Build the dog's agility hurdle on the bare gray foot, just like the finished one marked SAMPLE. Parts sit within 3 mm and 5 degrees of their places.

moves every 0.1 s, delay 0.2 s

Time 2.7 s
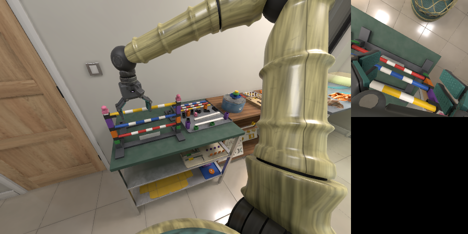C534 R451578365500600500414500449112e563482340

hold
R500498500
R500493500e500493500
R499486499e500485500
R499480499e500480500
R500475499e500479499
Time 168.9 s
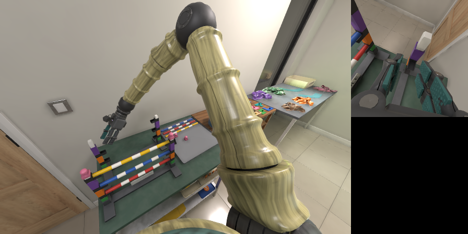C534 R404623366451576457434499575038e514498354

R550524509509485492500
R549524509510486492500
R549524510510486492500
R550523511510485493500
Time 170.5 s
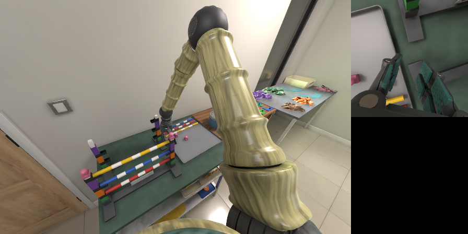C534 R484661402500599489400499494041e523501358

R517520530505489501500e510520515
R509519518503494501500e503517512
R503514509503497500500e500512508
Re497505503
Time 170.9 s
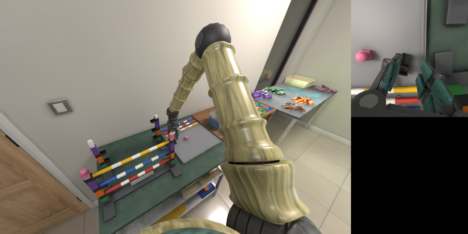C534 R494670418500600498403499474041e530510366

R500501500
hold
R499500499500500500500
R499502500
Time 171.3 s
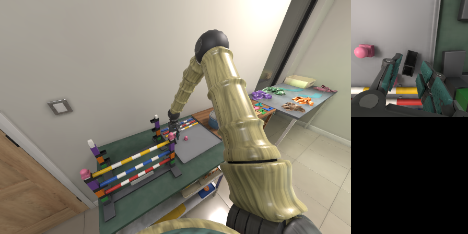C534 R495673420500600500404500471041e530513368

R499506499500498500500
R499511499
R500515499500499500500
R500515500
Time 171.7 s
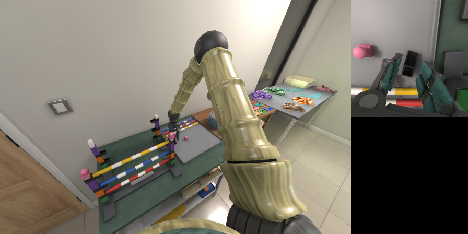C534 R495675420500600500405500470041e530514368

R500512500
R500507499
hold
R500500500
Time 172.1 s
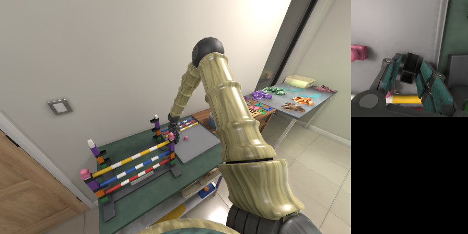C534 R495681420500600500405500470041e528518371

R500500500500500500480
hold
hold
hold
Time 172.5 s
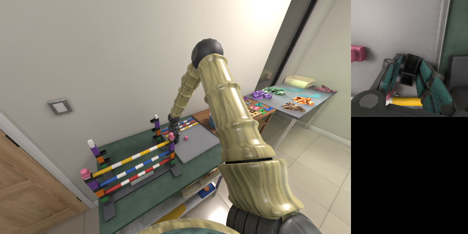C534 R495682420500600500405500469031e528519371

hold
R499499500500500500493
R499499500500500500504
hold
hold
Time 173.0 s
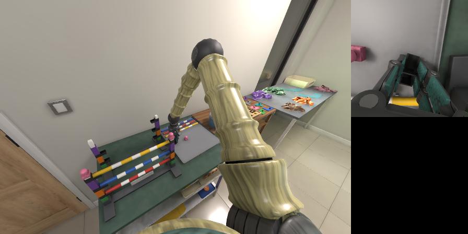C534 R495682420500600500405500470026e528519371

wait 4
R500499499
hold
hold
R499490499
R499478499
R499465498500499500500
R497458494500497500500
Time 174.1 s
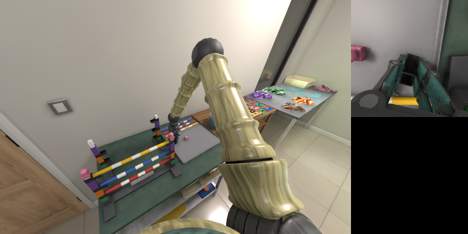C534 R494680420500600500405500470026e529517370

R490460482501491500500
R483467470501485500500
R478474465501482500500
R476479466501481501500
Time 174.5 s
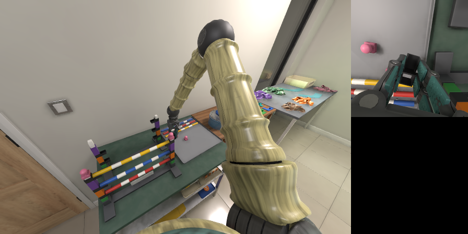C534 R492664416499600501407500463026e531505363

R474482467501481501500e499483484
R472482469501481501500
R468481471500481501500
R466480474500481500500
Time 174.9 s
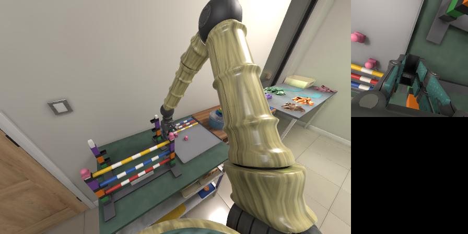C534 R482654402498600503421500439026e530494354

R464479477500481500500
R462478479499481500500
R460477481499481500500
R460478482499481500500
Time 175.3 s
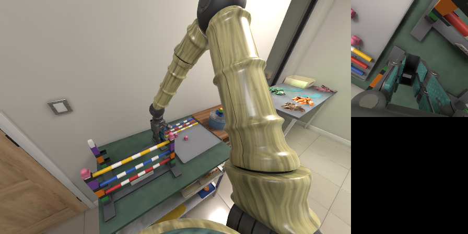C534 R468645390497600503442501418026e527488348

R458478483499481500500e497500501
R457477484499481500500e496502502
R458478485500482500500e493502501
R458478484500482500500e491503500
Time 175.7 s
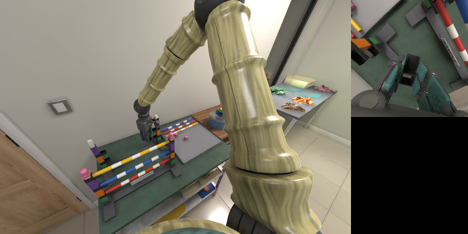C534 R450635381497600501469500405026e524487346

R457477484500481500500
R457477484500481500500
R457477485499481500500
R457478485499481499500
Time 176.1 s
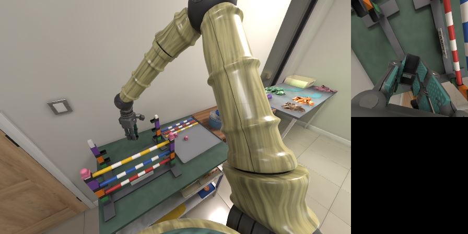C534 R431625375497600501497501400026e520488346

R457478484500481499500
R457478484501481500500
R456478484500481500500e479508501
R458481484500482500500e477510501
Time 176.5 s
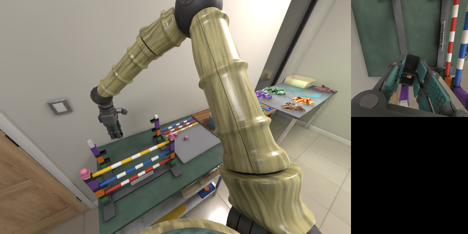C534 R412615367499600499526500403026e511490345

R461486486500483500500e476510499
R466491488501486500500e478510499
R477499491501490500500e483509500
R487505495500494500500
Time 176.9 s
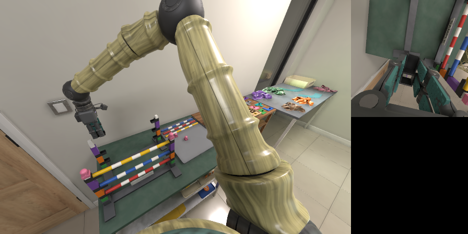C534 R396607361500600500549500413026e501494344

R494504498
hold
hold
hold
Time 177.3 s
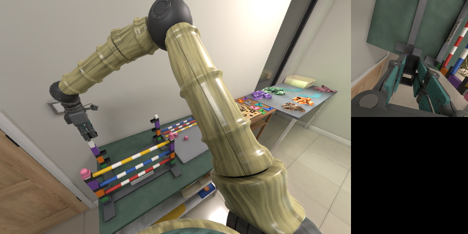C534 R387607358500600500560500420026e495497345

R500506499
R500511499501499499500
R500511500
R500508500
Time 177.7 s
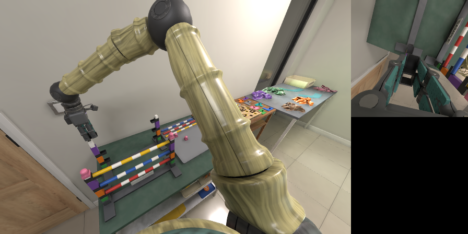C534 R387608358500600500560500420026e495498345

R501507500
R501506500
hold
hold
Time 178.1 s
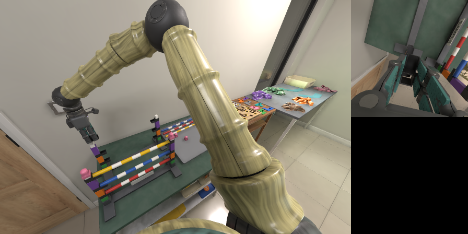C534 R387612358501600501561500421026e493499345

hold
R500510500
R500521500
R500522500
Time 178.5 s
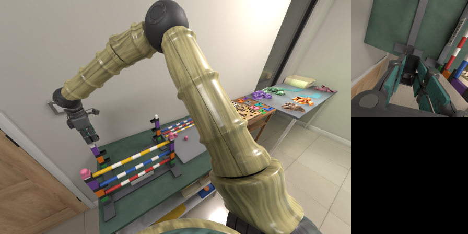C534 R387613358501600501561500421026e493499345

R499516500
R500507499
hold
hold
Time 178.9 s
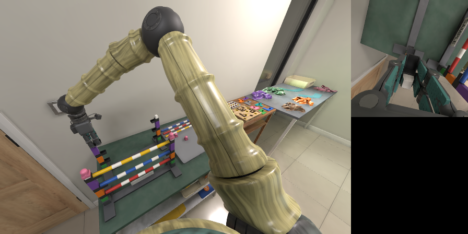C534 R387621358501600501561500421026e490502346

hold
R500500499500500500513
hold
hold
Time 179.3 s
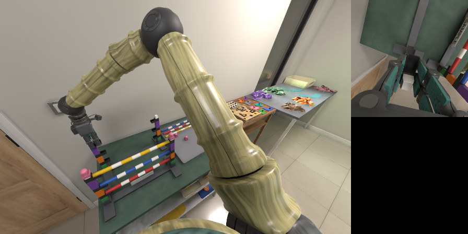C534 R387622358501600501561500421026e490502346

hold
R500498500
R500490500
R500479500
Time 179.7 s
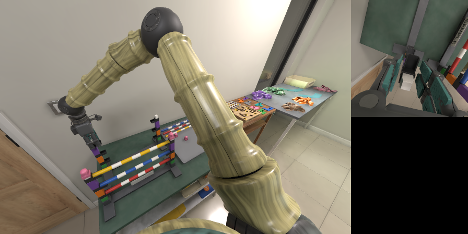C534 R387622358501600501561500421039e490502346

R504468501500499500500e515489499
R511465504500497500500
R527480511500493500500
R542497517500489499503
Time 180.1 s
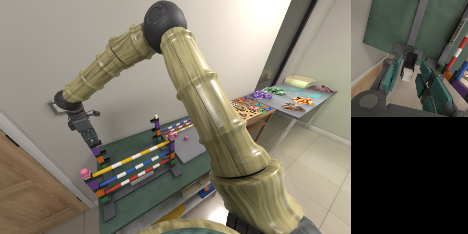C534 R388613358501600501561500421039e494499345

R549509520500487499500
R550513520501486499500e543503518
R549514519501486499500
R548514518501486499500
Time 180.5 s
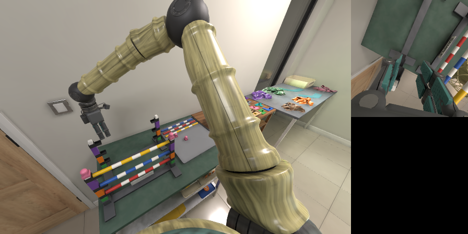C534 R403610365501600501572500431042e509496350

R548515519501487499500
R548515518501487499500e541508514
R548515518501486499500e543510514
R548515519501486499500e543511511
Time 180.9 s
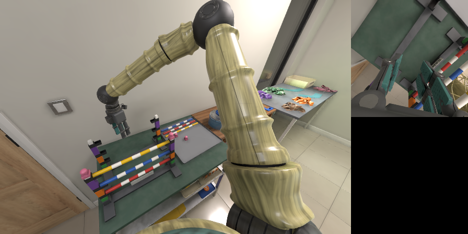C534 R425616373501600503585501448042e528498356

R548515519500487499500e543512509
R547515519500486499500e544513508
R546515521501486499500e543514507
R546516522501486499500e544517506
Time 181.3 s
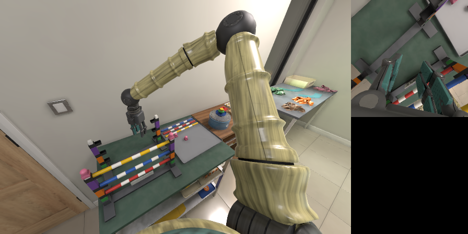C534 R446623382501600505594501467042e548503362

R544517524500486500500
R542519525500485500500
R540521527500485499500
R537523529500485499500e533526506
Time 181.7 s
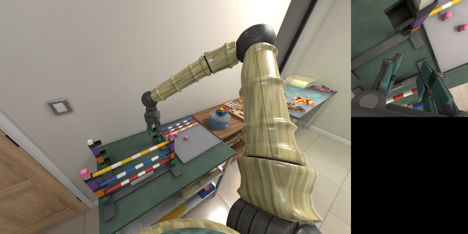C534 R467630392500600505599501488042e567510365

R534525532500484500500
R531527534500483500500
R528528535499483499500
R525530536499483499500e512529510
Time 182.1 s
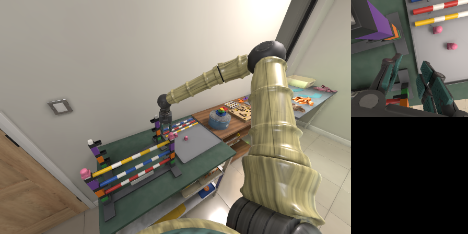C534 R483640405499600505599501512042e582522367

R521531536499483499500e507530511
R520533535499484499500
R516533531499486499500
R511529524499488500500
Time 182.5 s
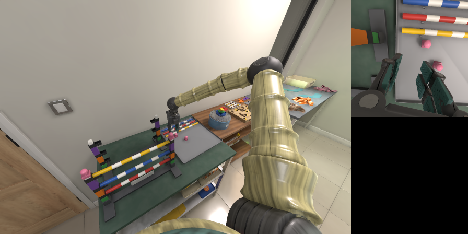C534 R495654421499600502593500537042e587535372

R506523515500492500500
R503517507501496500500
R500509502
hold
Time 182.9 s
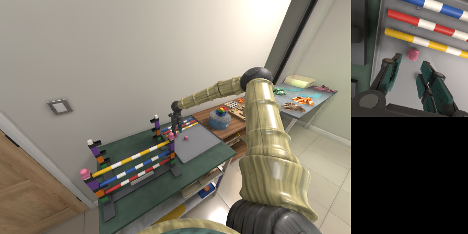C534 R501667432499600499585501553042e585544376

hold
hold
hold
R500507499500501500500
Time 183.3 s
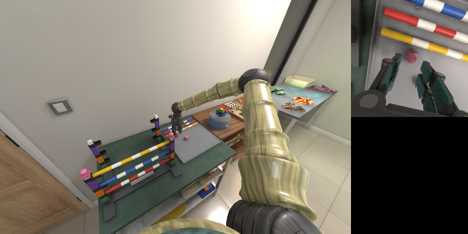C534 R501669433499600500584501554042e585545376

R500515499500502500500e496508504
R500521499e495511505
R500523500e495512505
R500519499e495509504
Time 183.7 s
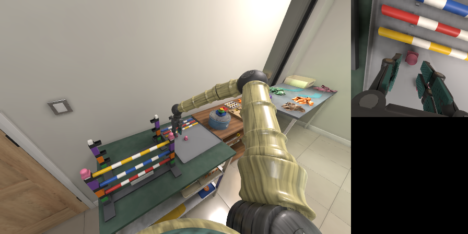C534 R501674433499600500585501553042e584547377

R499512499e496506503
R499506499
R500501499
hold
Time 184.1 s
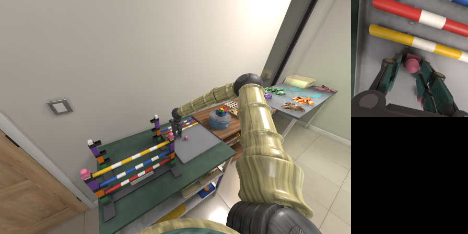C534 R501681433499600500585501553042e581551379

R500499499500500500473
hold
hold
hold
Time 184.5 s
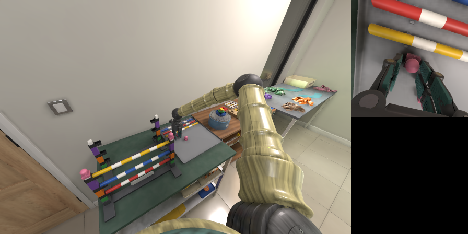C534 R501682433499600500585501553030e581551379

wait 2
R499490500
R499479499500501500500
R497468495500502500500
R495462489500504500500e510481491
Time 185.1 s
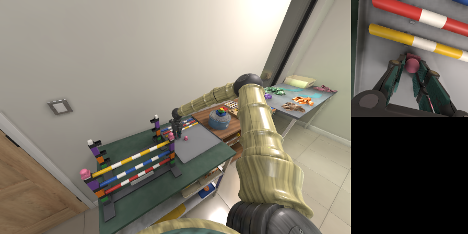C534 R501680433499600500585501553026e582550379

R489459480501508500500e509477489
R485460473501512500500e505474489
R482462469501514500500e501473489
R479463467501514500500e497472490
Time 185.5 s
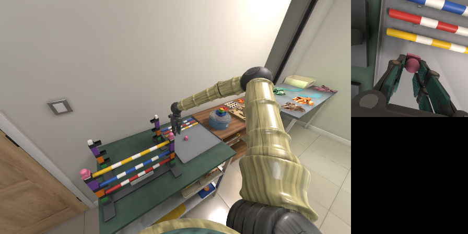C534 R498664428499600501588501547026e586541375

R477465466500514500500e493473491
R474467467500515500500e488472491
R472469468500515500500e484473492
R469470469500514500500e479473493
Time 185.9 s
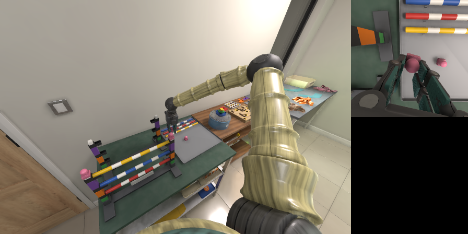C534 R490648414499600504596500527026e585529370

R466472471500514500500e474474494
R463474471500514500500e470476494
R460476473500514500500e466477494
R459478475500513500500e464479494
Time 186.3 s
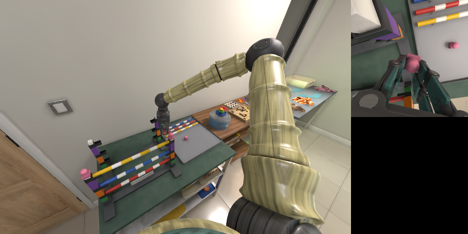C534 R477635400499600505600500505026e576517367

R457480476499513500500e462481494
R457482477499513500500e460482494
R455482478499513501500e459484493
R455484478499513501500e460486492
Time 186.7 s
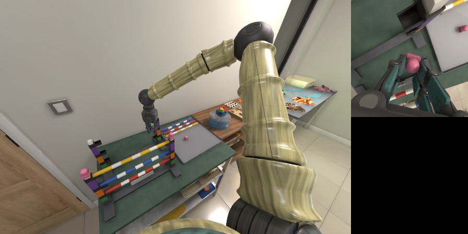C534 R459625389501600505599500484026e560507364

R454484478499513501500e458488491
R454485479500513501500e459489490
R453485480500513501500e458491489
R453486479499513501500e458492488
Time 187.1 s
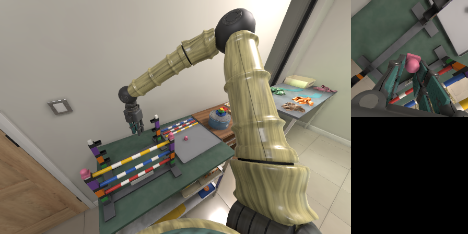C534 R439618379501600503594500465026e542500360

R454486480499513500500e459494488
R453487480499512501500
R454488480499512501500
R453487480499513501500
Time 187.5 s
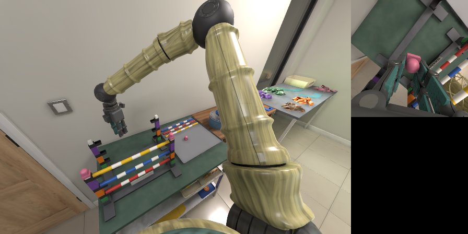C534 R421613371501600502586500448026e523497354

R452488480500513501500
R454491480500513501500e461501484
R458495481500512501500
R465499485500510501500
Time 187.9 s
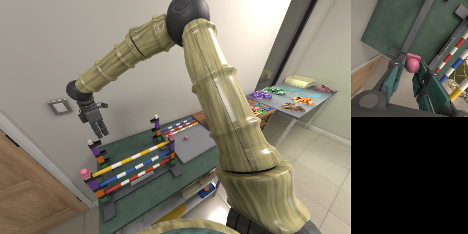C534 R397606361501600501573500431026e504495347

R476504490500506501500
R487507494500503501500
R495506498
hold
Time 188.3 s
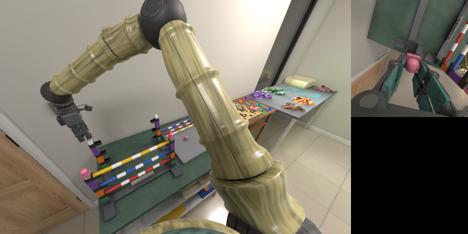C534 R382606354501600500562500421026e491497341

hold
hold
R500505499
R500510499
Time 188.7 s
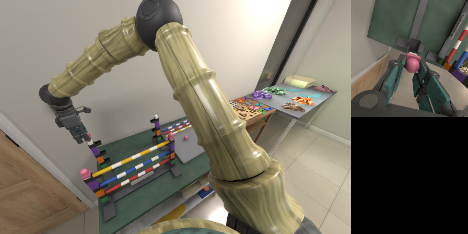C534 R381608354500600500561500421026e489498341

R500512499
R499509499
R499506499
R500503500
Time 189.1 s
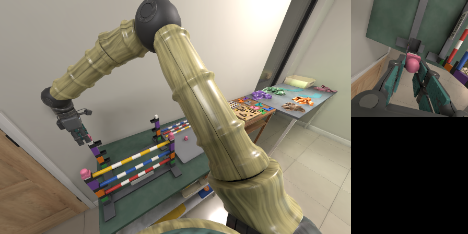C534 R381611353500600500561500421026e488499341

hold
R500502500
hold
hold
